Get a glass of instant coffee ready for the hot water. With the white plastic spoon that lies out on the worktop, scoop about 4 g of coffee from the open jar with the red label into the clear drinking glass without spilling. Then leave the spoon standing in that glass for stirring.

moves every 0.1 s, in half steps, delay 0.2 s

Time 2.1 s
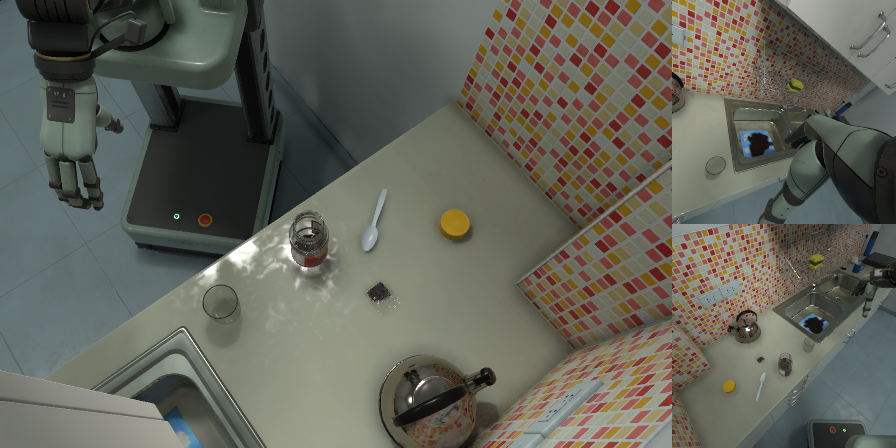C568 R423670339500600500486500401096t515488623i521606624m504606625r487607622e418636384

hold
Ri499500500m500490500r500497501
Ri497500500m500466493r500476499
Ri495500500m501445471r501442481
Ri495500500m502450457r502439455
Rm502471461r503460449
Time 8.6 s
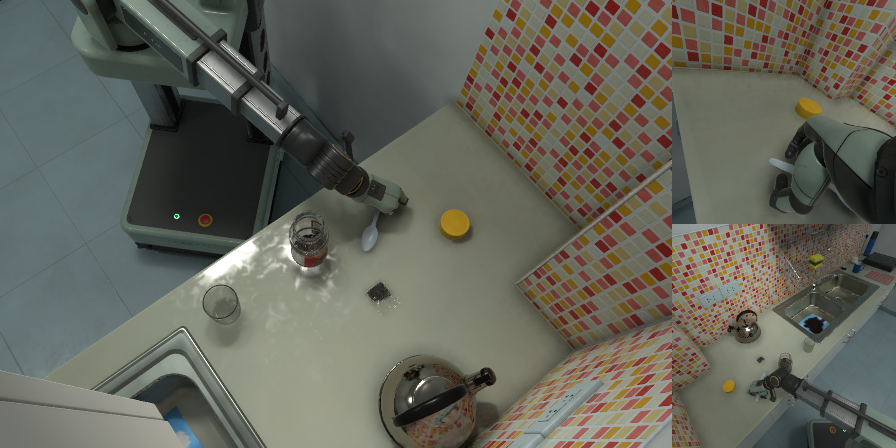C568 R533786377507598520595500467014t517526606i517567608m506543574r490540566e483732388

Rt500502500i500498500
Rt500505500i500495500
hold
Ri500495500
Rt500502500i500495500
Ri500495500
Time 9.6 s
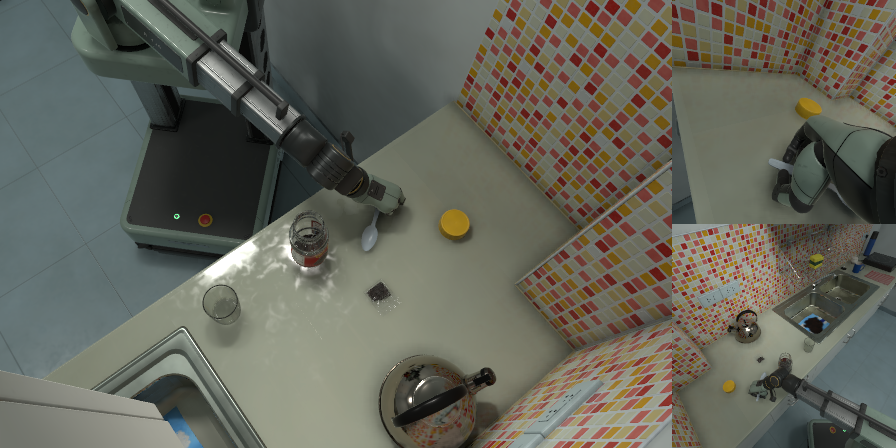C568 R533786377507598520595500467003t517532606i518558608m506543574r490540566e483732388

Rt500500499i500499499
Rt501501499i501498498m500500498r500500498
Rm500500497r500500497
Rt500503499i500497499m500500497
Rm500500497r500500497
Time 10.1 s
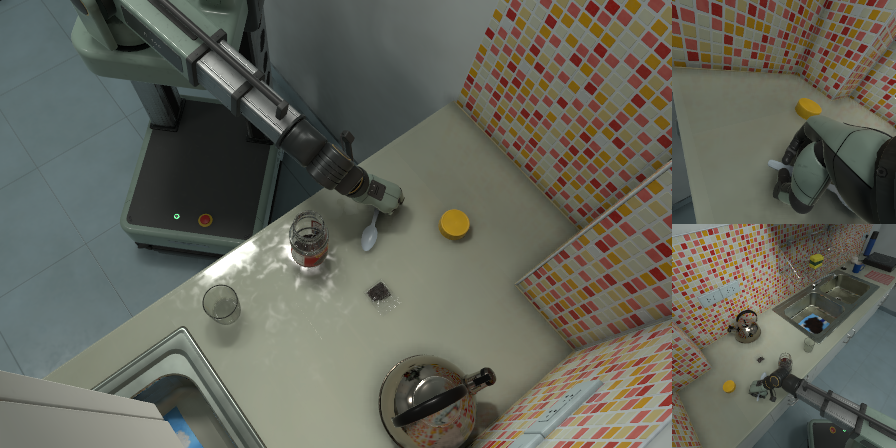C568 R533786377507598520595500467000t518534606i519555608m506543573r490540565e483732388

Rm500500497
Rr500501498
R497492500
R497484500
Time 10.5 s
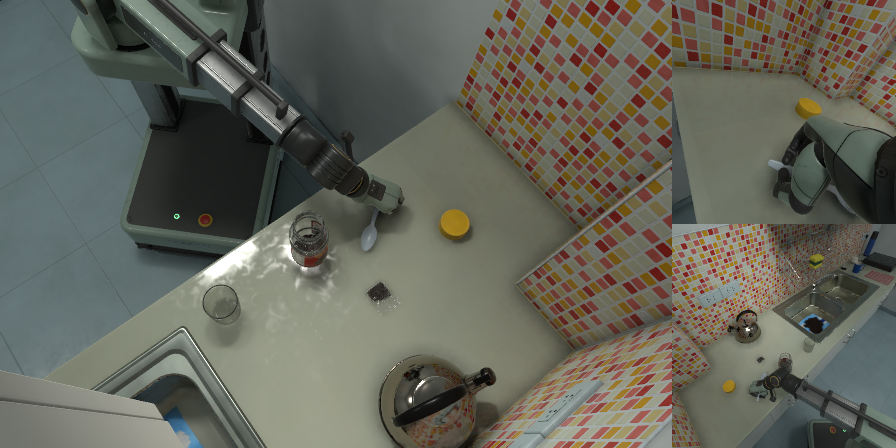C568 R533786377507598520594500467000t518534606i519555608m506543570r490540562e483732388

R497478500
R499472498
R499468498
R499462498
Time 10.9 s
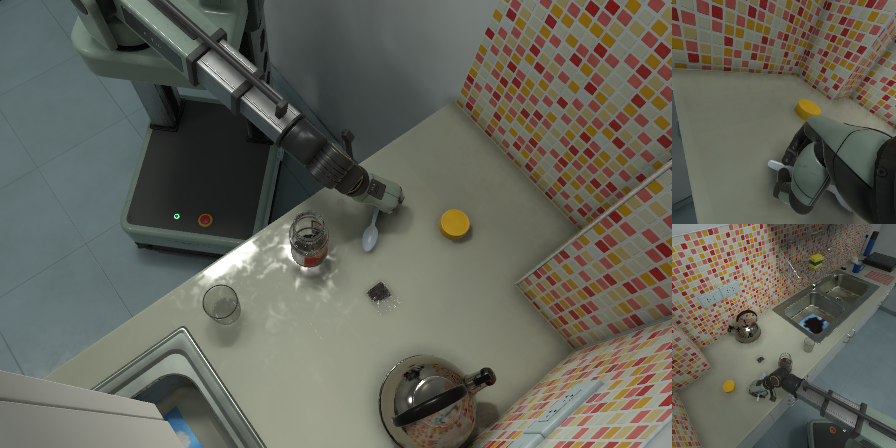C568 R533784377507598520595500467000t517534607i519554608m506543569r490541561e483731388

R497458500
R497458500
R497468500
hold
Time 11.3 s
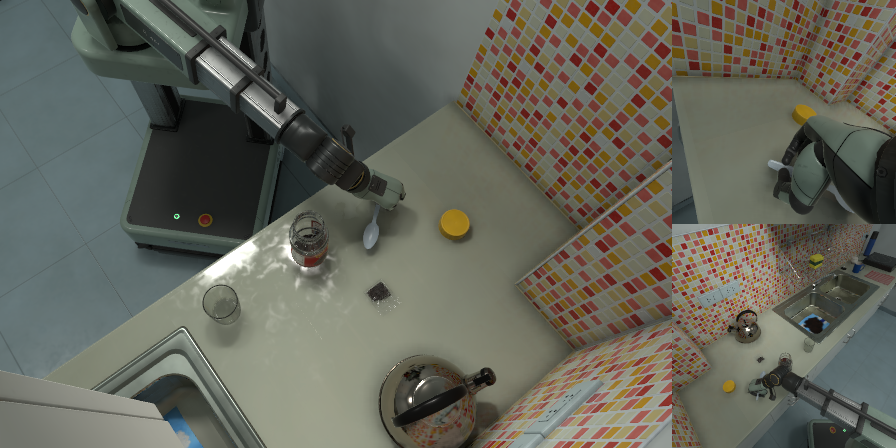C568 R533779377507598520594500467000t517534607i519554608m506543569r490541561e483727388

hold
R499496498
hold
hold
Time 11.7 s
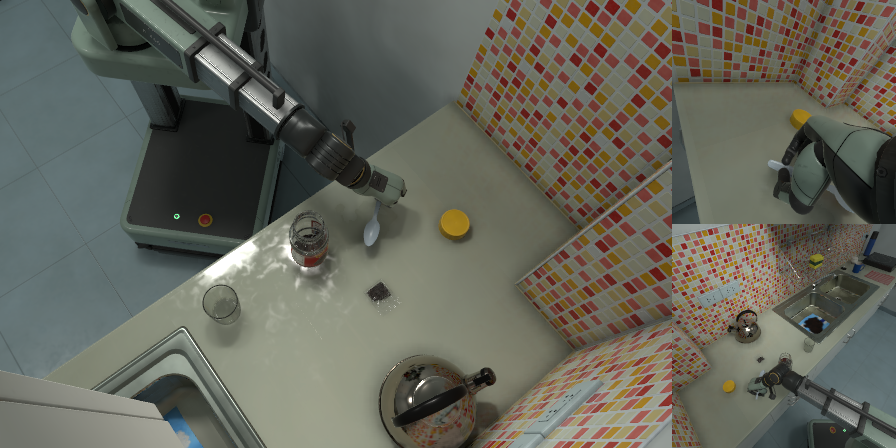C568 R533776377507598520595500467000t517534607i519554608m506543569r490541561e483724389

R491462482503508498500
R483426465505516496500
R478396449508522494500
R473386443511524494500
R472386438514528492500
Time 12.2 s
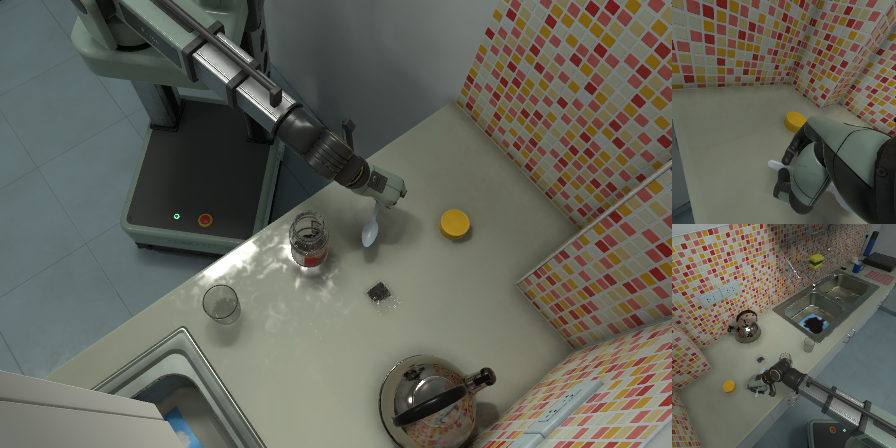C568 R532770374509597521593500463000t517534607i519554608m506543569r490541561e482721387

R469386435514530492500
R466388430514532489500
R463390430514532489500
R459396425516536488500
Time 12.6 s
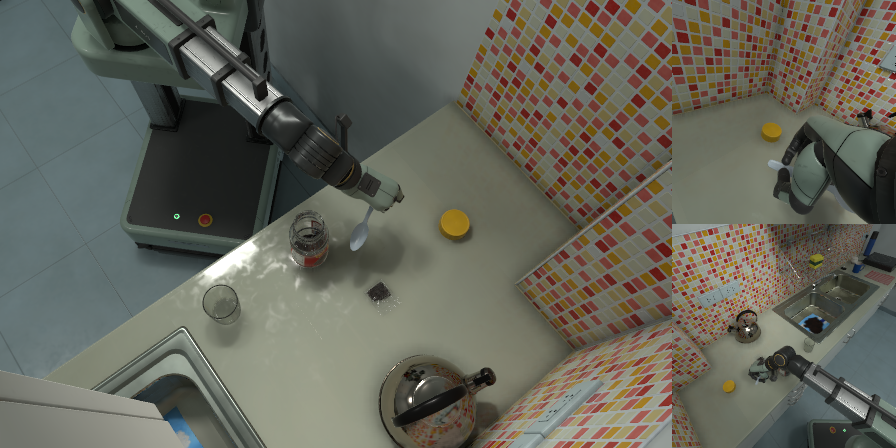C568 R528752365516595526587499450000t517534607i519554608m506543569r490541561e477708381

R455402423517538486500
R453410420519540485500
R450418420519542485500
R446430421520542484500
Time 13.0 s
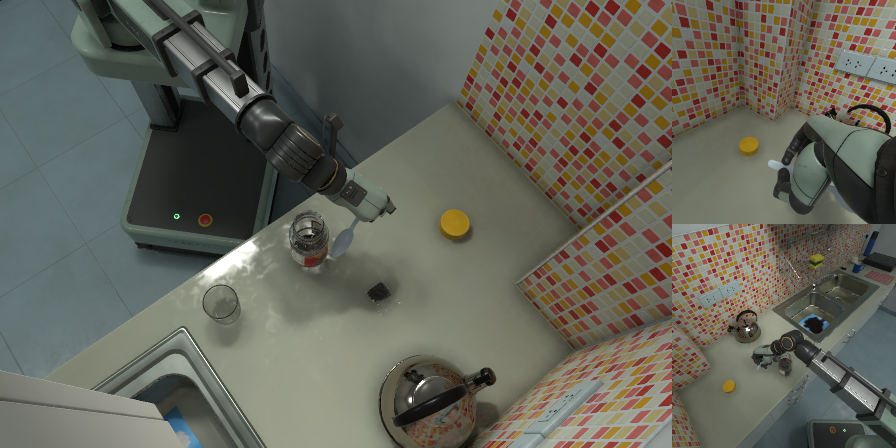C568 R522735353529591530574499432000t517534607i519554608m506543569r490541561e469694373

R444440422519542482500
R441454424521542481500
R441464427521544481500
R439478428520544480500t501503498i500499500m500501499r500500499
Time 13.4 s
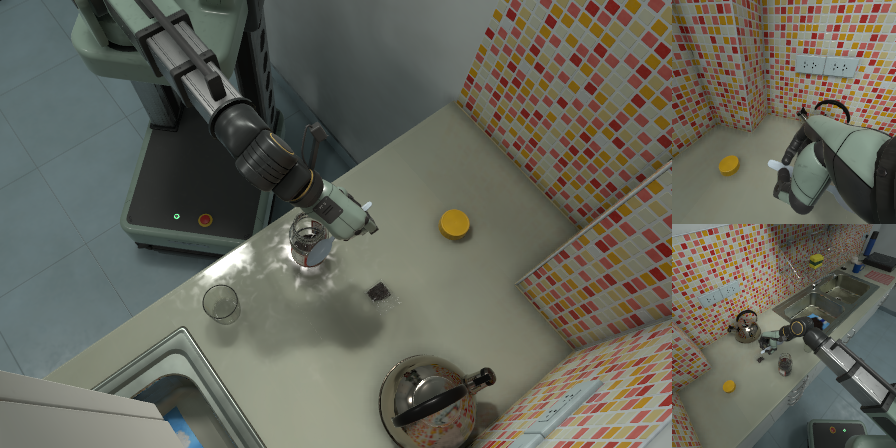C568 R515726342542585531559501419000t517534607i519554608m506543569r490541561e462689368

R437486432520542480500
R433496433520542480500
R431502435520542480500
R430510436518542478500
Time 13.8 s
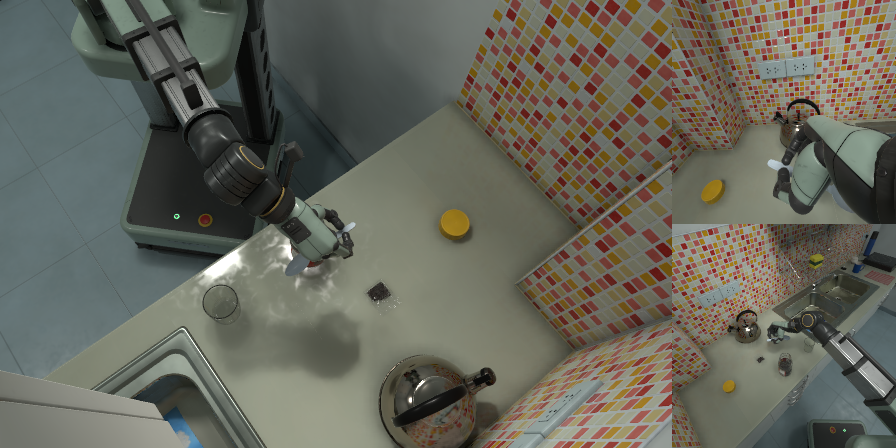C568 R506722330559576528537506407000t518534606i519555608m506544568r490541560e451688362

R426514438518542478500
R423518441517542476500
R422522442517542476500
R417522443519540475500
